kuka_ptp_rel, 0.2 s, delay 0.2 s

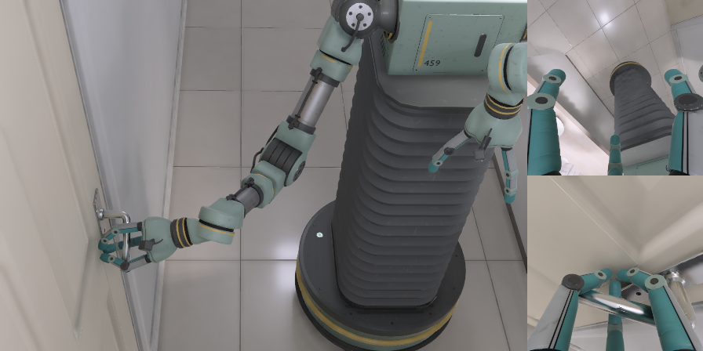R joints 29 23 26 75 104 78 -67, 471 -736 964, 5 -95 -30, -97 -12 22, 9, tips 0 -13 147, 10 6 145, -11 6 146. L joints 115 8 -88 86 -106 120 -51, 452 -27 1208, 0 0 -100, 0 -100 0, 142, tips 0 82 147, 71 -41 147, -71 -41 147. Torso joints 421. Camera 1313 -465 2186, -65 3 -76, 2 100 3

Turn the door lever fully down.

R: PTP_REL {A1 0.03, A2 -0.06, A3 -0.06, A4 0.04, A5 -0.07, A6 0.04, A7 -0.02}
R: GRIP(18.1)
L: PTP_REL {A1 -0.01, A2 0.12, A3 0.01, A4 0.10, A5 0.00, A6 0.00, A7 0.02}
